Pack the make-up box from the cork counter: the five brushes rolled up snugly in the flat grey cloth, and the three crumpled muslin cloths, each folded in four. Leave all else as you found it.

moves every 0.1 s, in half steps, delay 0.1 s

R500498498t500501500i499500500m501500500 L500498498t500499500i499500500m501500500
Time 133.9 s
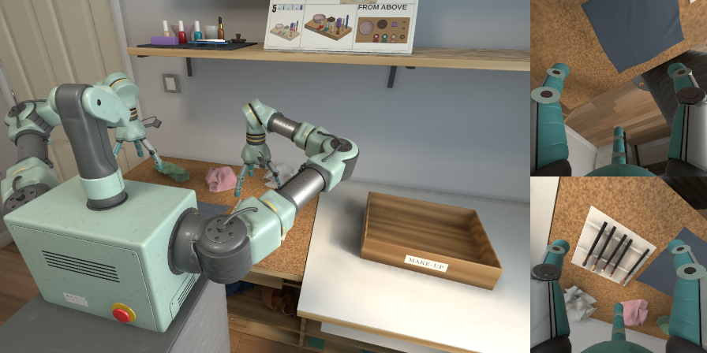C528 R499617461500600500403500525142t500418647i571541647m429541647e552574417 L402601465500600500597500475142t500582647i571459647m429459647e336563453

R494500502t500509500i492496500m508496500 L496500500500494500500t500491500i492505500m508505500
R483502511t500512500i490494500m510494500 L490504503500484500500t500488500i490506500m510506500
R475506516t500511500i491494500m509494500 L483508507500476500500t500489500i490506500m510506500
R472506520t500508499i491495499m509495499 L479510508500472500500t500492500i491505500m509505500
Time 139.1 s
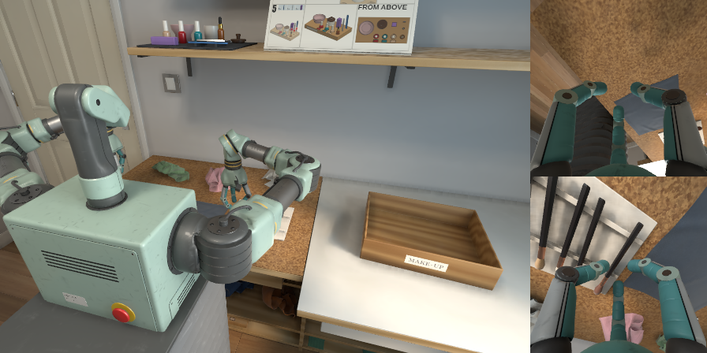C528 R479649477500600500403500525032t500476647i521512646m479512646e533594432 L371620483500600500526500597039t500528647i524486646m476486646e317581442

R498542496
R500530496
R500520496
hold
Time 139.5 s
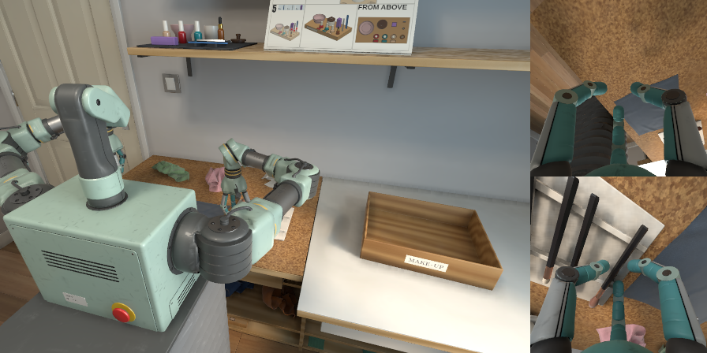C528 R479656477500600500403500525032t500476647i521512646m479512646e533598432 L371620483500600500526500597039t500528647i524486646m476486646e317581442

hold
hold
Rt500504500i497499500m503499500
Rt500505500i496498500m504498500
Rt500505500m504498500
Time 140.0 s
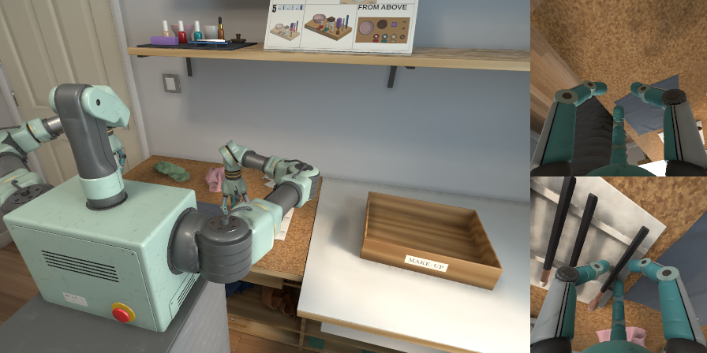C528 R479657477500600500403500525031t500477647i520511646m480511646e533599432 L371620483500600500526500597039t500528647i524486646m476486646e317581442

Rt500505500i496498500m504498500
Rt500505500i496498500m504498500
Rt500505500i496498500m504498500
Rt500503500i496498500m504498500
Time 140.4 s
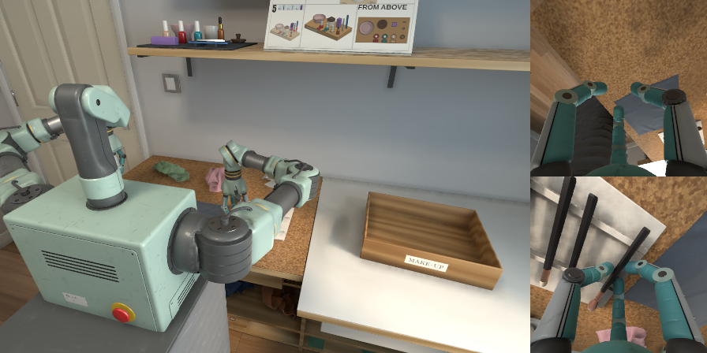C528 R479657477500600500403500525018t500484647i515509647m485509647e533599432 L371620483500600500526500597039t500528647i524486646m476486646e317581442

Rt500500499i496497500m500499500
Ri495497500m499500500
Ri495496500
Rt500504499i497498498m504498498
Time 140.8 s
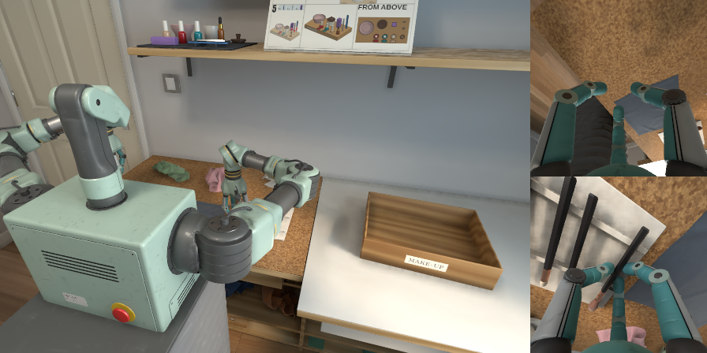C528 R479656477500600500403500525016t500484647i512508647m486509647e533599432 L371620483500600500526500597039t500528647i524486646m476486646e317581442

Rt500508497i494495495m509494496
Rt500512495i490493492m513492493
Rt500512494i490492493m511492494
Rt500512494i493492495m506493496
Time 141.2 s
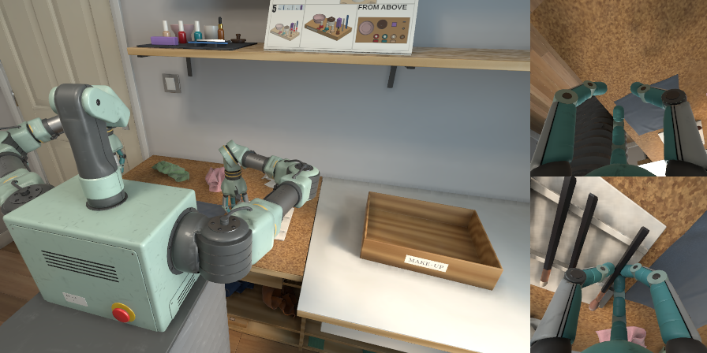C528 R479656477500600500403500525008t500485646i508507645m492507645e533599432 L371620483500600500526500597039t500528647i524486646m476486646e317581442

Rt500511495i492493495m507493495
hold
hold
R500486498
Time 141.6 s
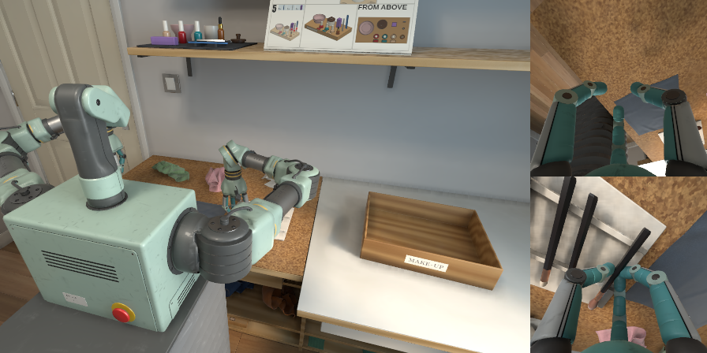C528 R479657477500600500403500525006t500485646i506506644m493506644e533599432 L371620483500600500526500597039t500528647i524486646m476486646e317581442

R500474498
R498466498
R496466498
R496470498
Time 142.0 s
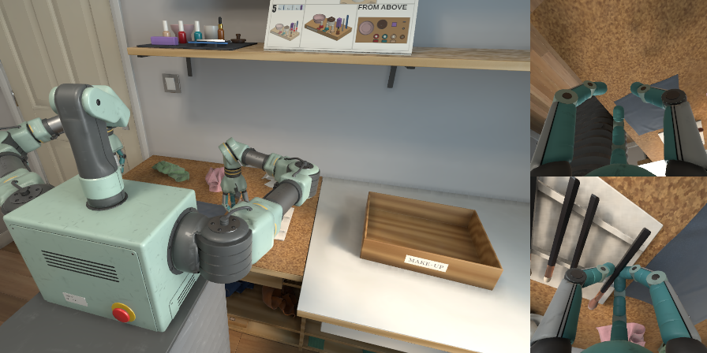C528 R478653477500600500403500525006t500485647i506506644m493506644e533597432 L371620483500600500526500597039t500528647i524486646m476486646e317581442

R494474500500498500500
R492480499500486500500
R488484499500474500500
R484486499500464500500
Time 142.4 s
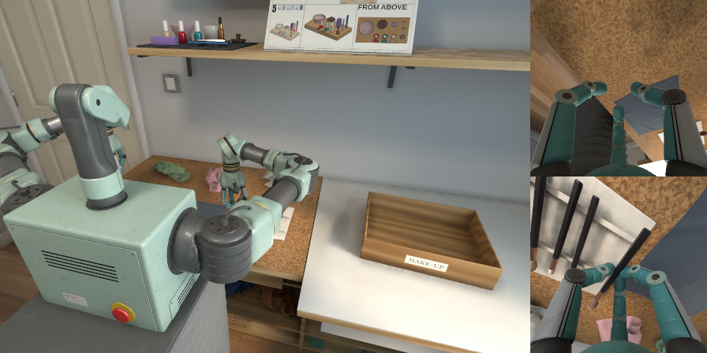C528 R477649477500600500402500521006t500485647i506506644m493506644e531593433 L371620483500600500526500597039t500528647i524486646m476486646e317581442

R478486500500462500500
R470488500500460500500
R466488501500460500500
R462488501502460500500
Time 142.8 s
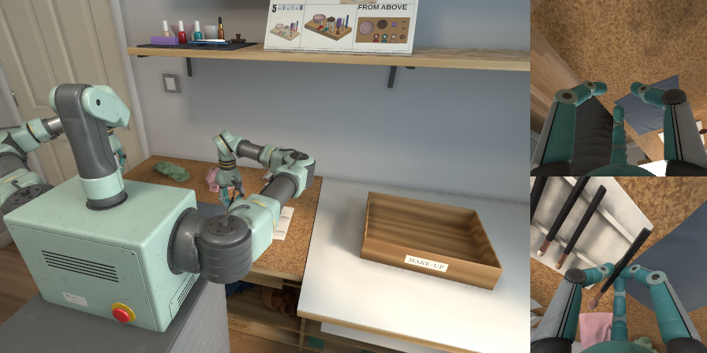C528 R473647478500600500400500498006t500485647i506506644m493506644e528590435 L371620483500600500526500597039t500528647i524486646m476486646e317581442

R460488501500462500500
R458492501500462500500
R458492503500462500500
R456492503500460502500
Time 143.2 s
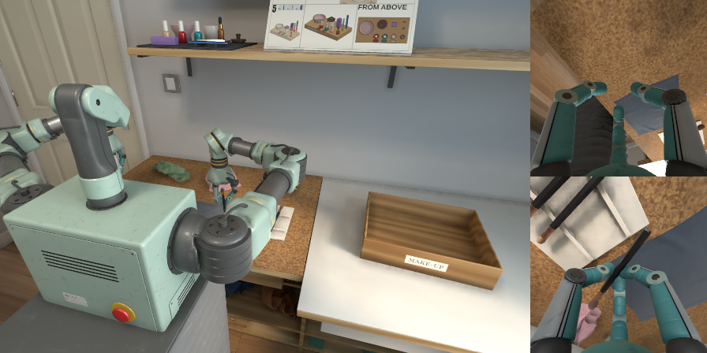C528 R465646478501600500403501475006t500485647i506506644m493506644e522588438 L371620483500600500526500597039t500528647i524486646m476486646e317581442

R458492503502460502500
R458494501502460500500
R462496501502462500500
R462498503500462500500i493492495
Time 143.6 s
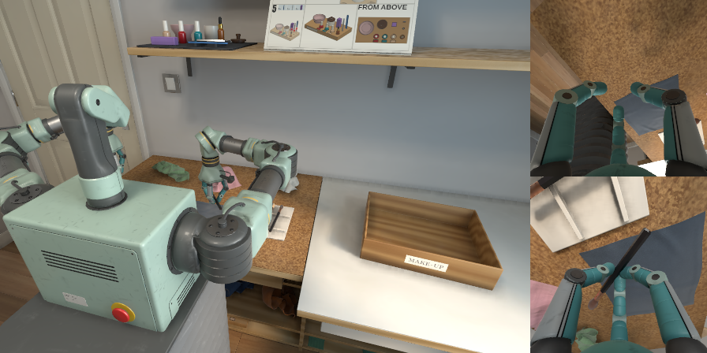C528 R459645479500600500411500455006t500485647i506506644m493506644e517586439 L371620483500600500526500597039t500528647i524486646m476486646e317581442

R464500503500462500500
R462502503500462500500
R460504505500462500500
R460508505500462500500
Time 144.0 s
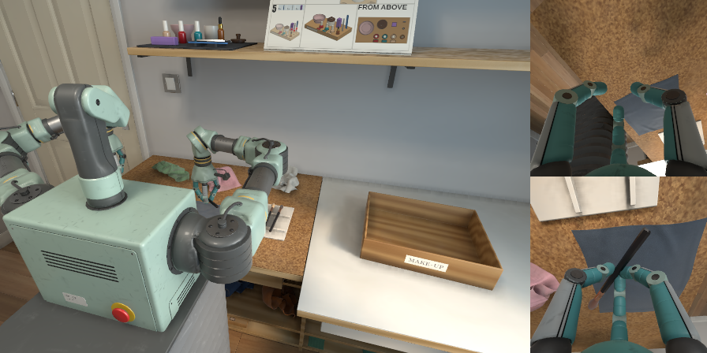C528 R452645480500600500424500435006t500485647i506506644m493506644e511585441 L371620483500600500526500597039t500528647i524486646m476486646e317581442

R460510505500462500500
R462512503500464502500
R464512503502464502500
R468514504502462500500
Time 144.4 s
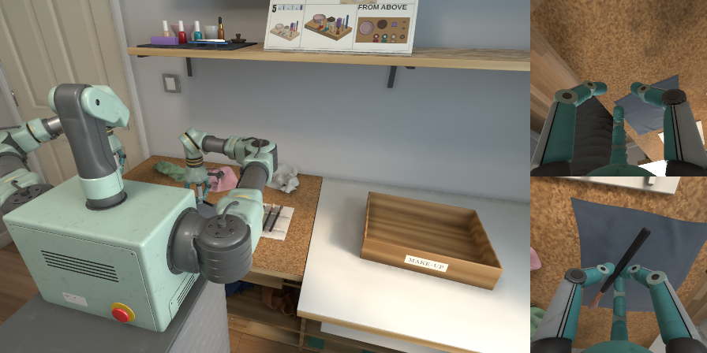C528 R443648481500600500443500418006t500485647i506506644m493506644e502586443 L371620483500600500526500597039t500528647i524486646m476486646e317581442

R472514504502462500500
R478514502500462500500
R486514499500466500500
R494514498500476500500
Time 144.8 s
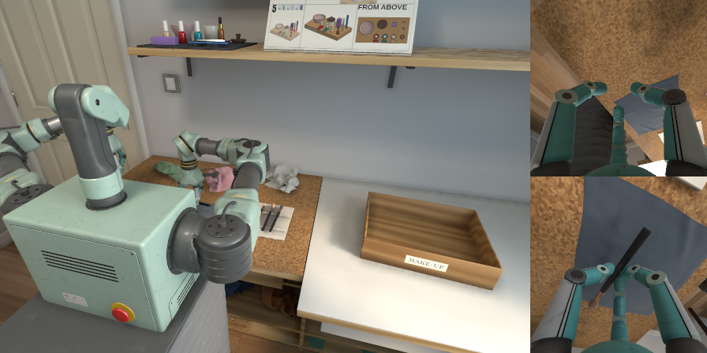C528 R439650482500600500460500408006t500485647i506506644m493506644e498586443 L371620483500600500526500597039t500528647i524486646m476486646e317581442

R500514498
R502514498
R502516496
R500516496
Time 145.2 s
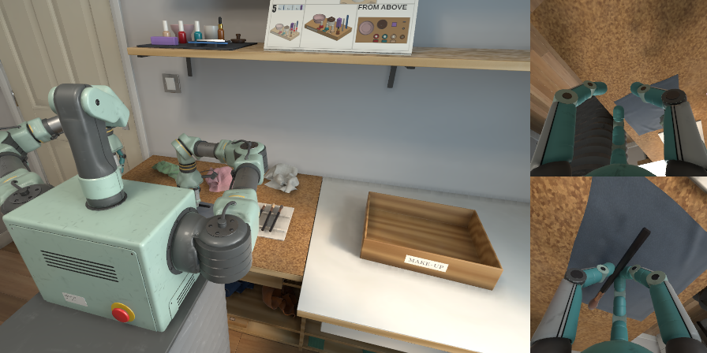C528 R438654483500600500470500404006t500485647i506506644m493506644e497588444 L371620483500600500526500597039t500528647i524486646m476486646e317581442

R500518496
R502518498
R502518498
hold
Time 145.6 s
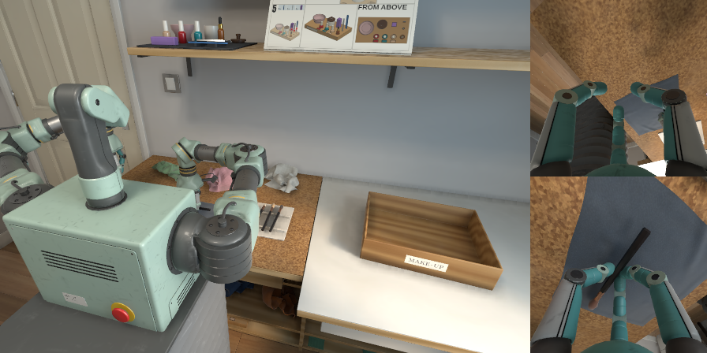C528 R438657482500600500470500405006t500485647i506506644m493506644e496590444 L371620483500600500526500597039t500528647i524486646m476486646e317581442

hold
hold
hold
R500500496500496500500
R500502496500494500500
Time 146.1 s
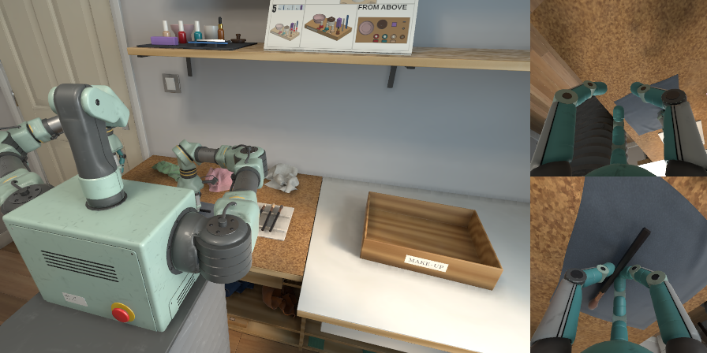C528 R438658483500600500470500405006t500485647i506506644m493506644e496591444 L371620483500600500526500597039t500528647i524486646m476486646e317581442

R502502498500492500500t500512494i494491495m506493496
R502500498500494500500t500509496i495494497m505495497
Rt500503499i498498499m502498499
R500498496500498500500t500499500i500501500m499500500
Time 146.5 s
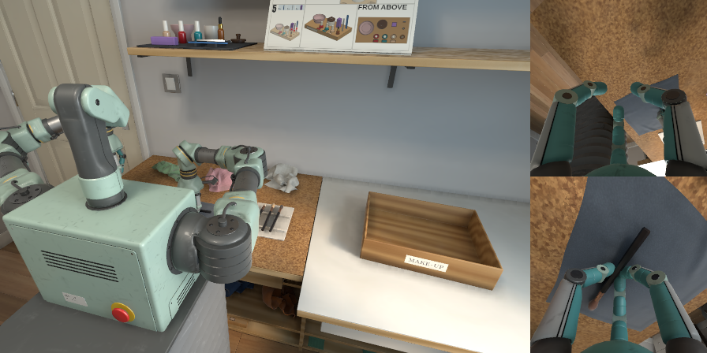C528 R438659483500600500474500403007t500485647i506506645m493506644e496591444 L371620483500600500526500597039t500528647i524486646m476486646e317581442

Rt500498500i502501500m498501500
Rt500497500i503501500m497501500
R502498498t500496500i504502500m496502500
Rt500493500i510504501m492504501
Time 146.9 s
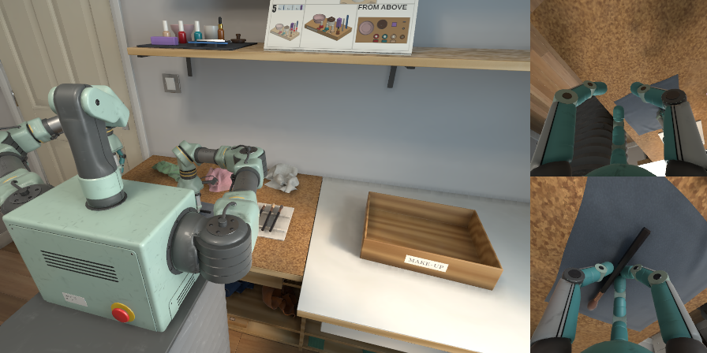C528 R438659482500600500475500403013t500482647i509508645m490508644e496591444 L371620483500600500526500597039t500528647i524486646m476486646e317581442

Rt500493500i510503502m492503502
Rt500494500m493502502
Ri504501501
Rm497501501
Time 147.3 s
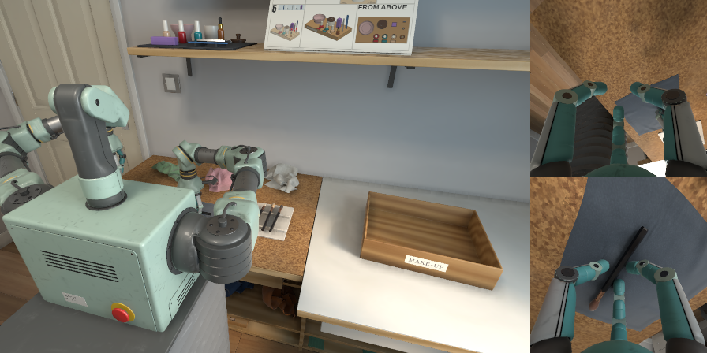C528 R438659482500600500475500403029t500475647i518511646m482511646e496591444 L371620483500600500526500597039t500528647i524486646m476486646e317581442

Ri502500500
Rt500501500i501500500
Rt500500499i499499500m501499500
Rt500504499i494497498m505497498
Rt500507498i491495496m509494496
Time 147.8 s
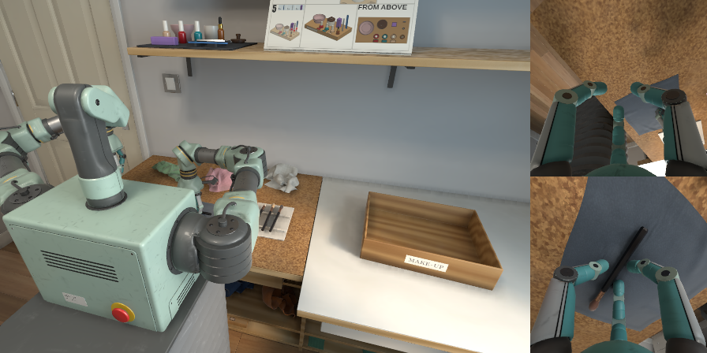C528 R438659482500600500475500403030t500475646i519511646m481511646e496591444 L371620483500600500526500597039t500528647i524486646m476486646e317581442

R502494498t500507498i491495496m509495496
R502484496t500499501i505503502m495503502
R502470496
R502468496e500492500
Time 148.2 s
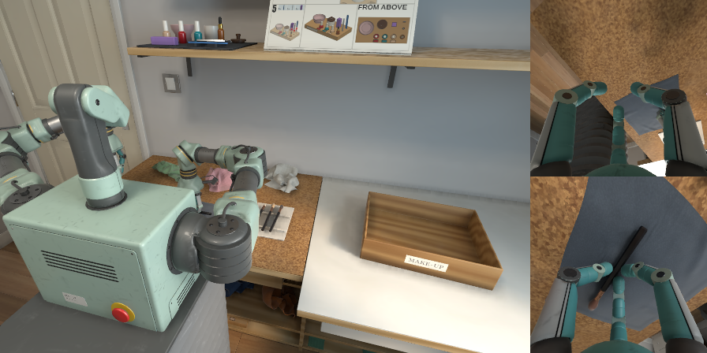C528 R438659483500600500475500403016t500481645i512507644m488507644e496591444 L371620483500600500526500597039t500528647i524486646m476486646e317581442

Re498498500
hold
hold
R508484497500506500500
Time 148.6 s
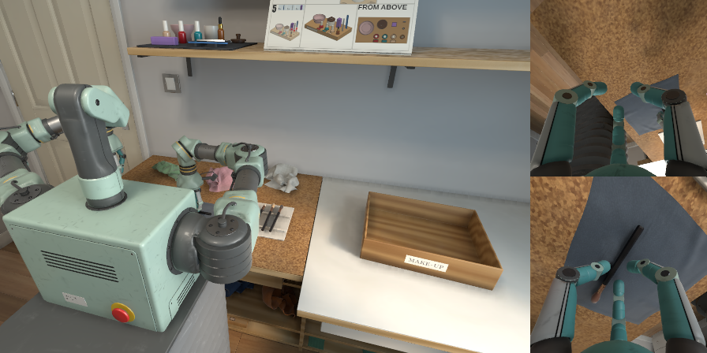C528 R438655482500600500475500403029t500477646i519511647m481511647e497589444 L371620483500600500526500597039t500528647i524486646m476486646e317581442

R514472495500510500500
R523464494500514500500
R527464492500514500500
R531468492500516502500
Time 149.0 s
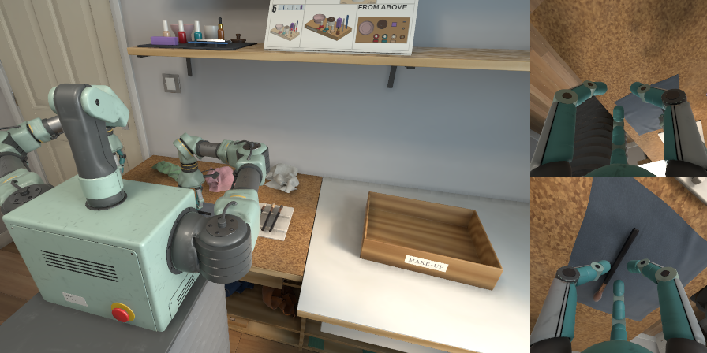C528 R440652482500600500470500405029t500477646i519511647m481511647e499587443 L371620483500600500526500597039t500528647i524486646m476486646e317581442

R535472493500516502500
R539478491500522500500
R545480489500530500500
R551482488500536500500
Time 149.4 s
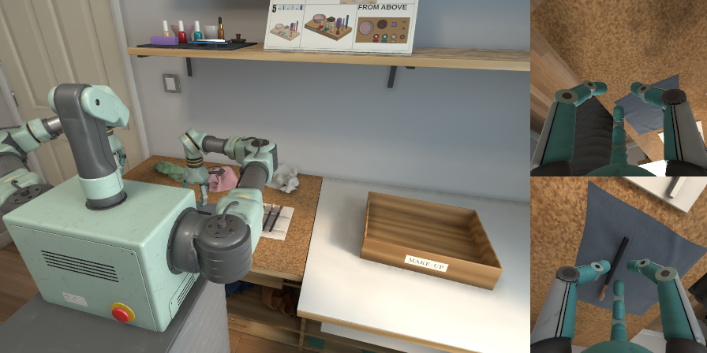C528 R447647481500600500458500409029t500477646i519511647m481511647e507584442 L371620483500600500526500597039t500528647i524486646m476486646e317581442

R557484486500538500500
R563484487500538500500
R569486485500538500500
R573486483500538500500
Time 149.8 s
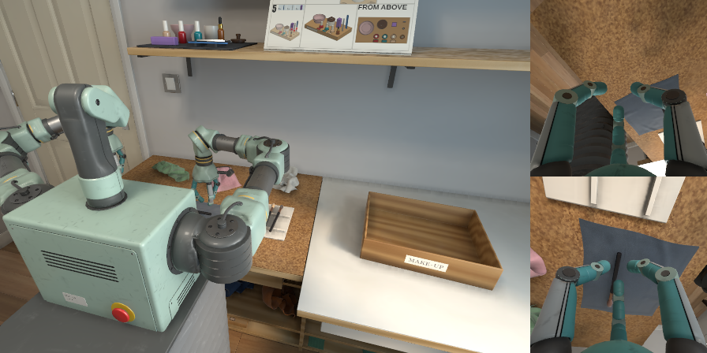C528 R455644479500600500441500419029t500477646i519511647m481511647e514584440 L371620483500600500526500597039t500528647i524486646m476486646e317581442

R576488482500538500500
R574490481500538500500
R573490483500538500500
R571492483500538500500
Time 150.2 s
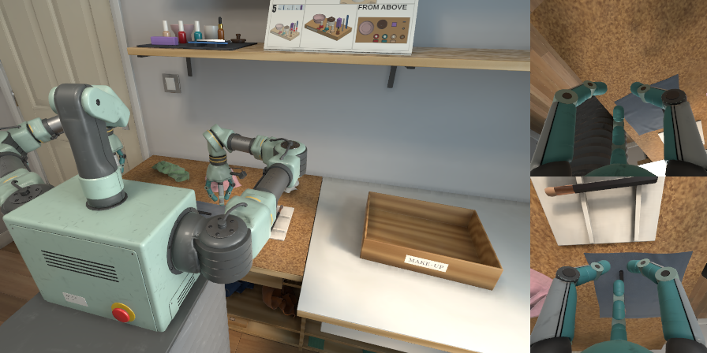C528 R469643477500600500422500437029t500477646i519511647m481511647e528584435 L371620483500600500526500597039t500528647i524486646m476486646e317581442

R571494485500538500500
R567498485498538500500
R565500485498538500500
R563500485500536500500
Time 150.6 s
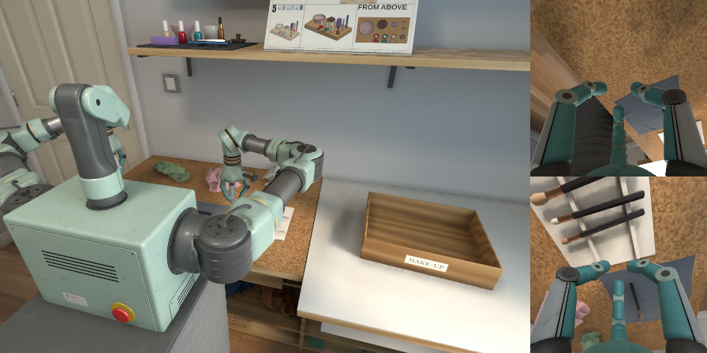C528 R480642475499600500411500454029t500477646i519511647m481511647e536584431 L371620483500600500526500597039t500528647i524486646m476486646e317581442

R561502485500536498500
R561502485500536498500
R561504485500536500500
R561506487500536500500
